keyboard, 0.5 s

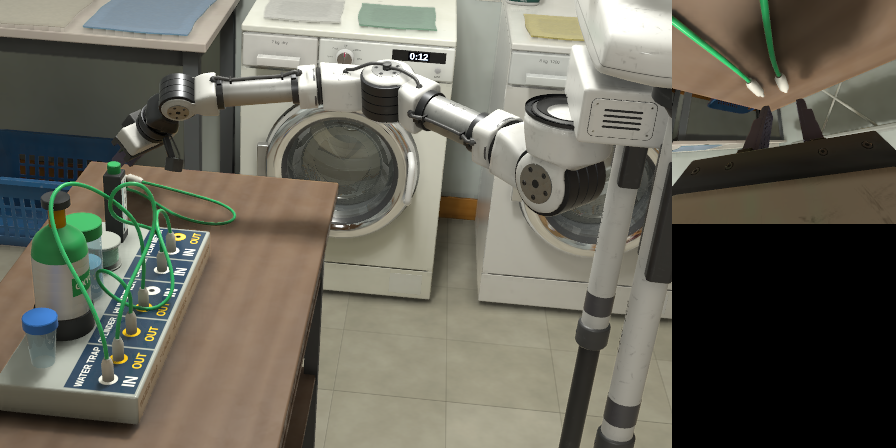R -357 837 1833, -53 76 38, -57 2 -82, 34. Base. Camera 1735, 2 46 89, 100 -5 0

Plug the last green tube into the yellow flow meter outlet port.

> a4 f28 s1 k1 q3 l2 x4
